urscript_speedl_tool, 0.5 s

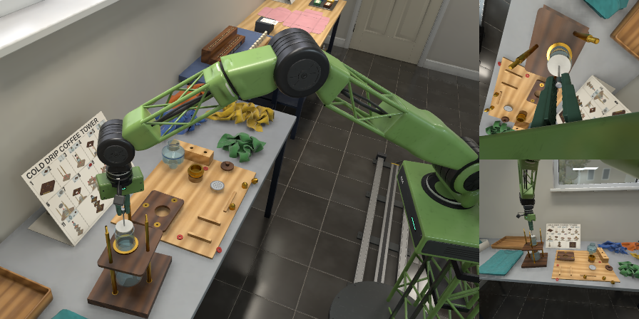R -229 875 809, 0 100 -1, -90 0 -43, 10. Base. Camera 1189, 7 63 78, 99 -10 0

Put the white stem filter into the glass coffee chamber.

speedl(in_tool([-0.002, 0.001, 0.029, 0.01, -0.02, 0.00]), a=5)
rq_move(254)
set_base([0.000, 0.000, 0.000])
